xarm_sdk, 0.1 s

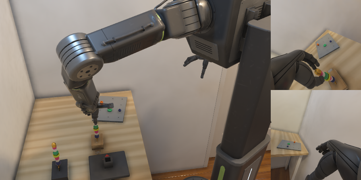R 280 -142 206, 19 47 -86, 91 25 34, 81, tips 13 -10 103, 18 89 104, 3 90 105, -11 90 102, -24 88 86. L 338 378 141, 0 -1 -100, -87 48 -1, 26, tips 14 -20 104, 20 -60 105, 6 -59 105, -8 -33 52, -18 -33 47. Base. Camera -451 785 882, 65 -51 -57, -62 -78 -1
right.set_servo_cartesian([279.6, -141.8, 206.0, 158.3, -22.4, 114.1])
right.set_gripper_position(850)
right.move_thumb(12.6, -10.4, 103.3)
right.move_index(17.7, 89.0, 104.3)
right.move_middle(3.3, 89.6, 105.3)
right.move_ring(-10.5, 89.9, 102.2)
right.move_little(-23.6, 87.9, 85.7)
left.set_servo_cartesian([337.9, 378.3, 141.2, -179.5, -0.3, -119.0])
left.set_gripper_position(279)
left.move_thumb(14.4, -20.4, 103.9)
left.move_index(20.3, -59.7, 105.1)
left.move_middle(5.5, -59.1, 104.9)
left.move_ring(-8.0, -33.4, 52.0)
left.move_little(-17.6, -33.4, 46.6)
base.move(0.0, 0.0, 0.0)

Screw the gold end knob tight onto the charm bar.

right.set_servo_cartesian([279.7, -141.7, 205.9, 158.4, -22.5, 114.1])
right.move_thumb(12.5, -10.3, 103.3)
left.set_servo_cartesian([336.3, 380.0, 140.7, -180.1, 0.2, -110.5])
left.set_gripper_position(289)
left.move_thumb(13.5, -19.7, 103.9)
left.move_index(20.6, -60.1, 105.1)
left.move_middle(5.6, -59.0, 104.5)
left.move_ring(-8.1, -33.9, 53.7)
left.move_little(-17.3, -33.5, 46.9)
base.move(-0.2, 0.0, 0.0)
